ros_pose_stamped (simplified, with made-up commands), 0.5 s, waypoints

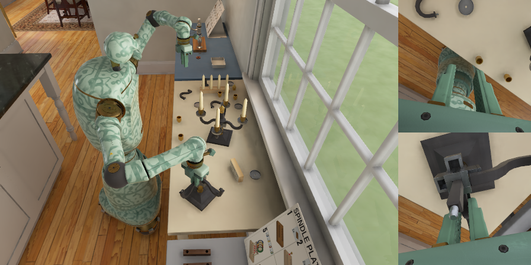R 449 -446 131, 0 -1 -100, 73 -68 0, 12. L 411 222 336, 0 -1 -100, 42 -91 0, 26. Base. Camera 437 -1107 1023, 3 74 -68, 100 -4 0
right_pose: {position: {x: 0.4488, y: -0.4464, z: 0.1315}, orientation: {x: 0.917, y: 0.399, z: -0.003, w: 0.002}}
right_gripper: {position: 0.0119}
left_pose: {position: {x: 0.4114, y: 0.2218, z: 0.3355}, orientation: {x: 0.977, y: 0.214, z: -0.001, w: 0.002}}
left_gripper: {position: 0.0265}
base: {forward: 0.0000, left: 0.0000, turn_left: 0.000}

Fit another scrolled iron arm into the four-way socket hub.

right_pose: {position: {x: 0.4494, y: -0.4454, z: 0.1343}, orientation: {x: 0.917, y: 0.399, z: -0.008, w: 0.002}}
right_gripper: {position: 0.0279}
left_pose: {position: {x: 0.4141, y: 0.2226, z: 0.3319}, orientation: {x: 0.976, y: 0.218, z: -0.002, w: 0.002}}
